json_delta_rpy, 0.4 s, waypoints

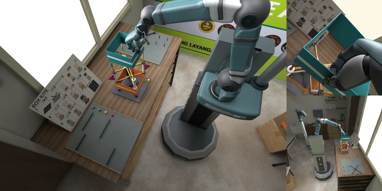R 66 -490 403, -1 18 -98, 0 -98 -18, 0, tips 15 32 126, 20 42 113, 5 43 112. Base. Camera 625 -185 1076, -43 -22 -88, -39 92 -3

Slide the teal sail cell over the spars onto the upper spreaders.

{"arm": {"position": {"x": 0.2, "y": 0.0, "z": -50.2}, "thumb": {"thumb_x": 5.5, "thumb_y": 33.9, "thumb_z": -14.5}, "index": {"index_x": 0.0, "index_y": -11.2, "index_z": -8.1}, "middle": {"middle_x": 0.0, "middle_y": -8.0, "middle_z": -5.0}}, "base": {"forward": 0.1, "left": 0.0, "turn_left": 0.0}}
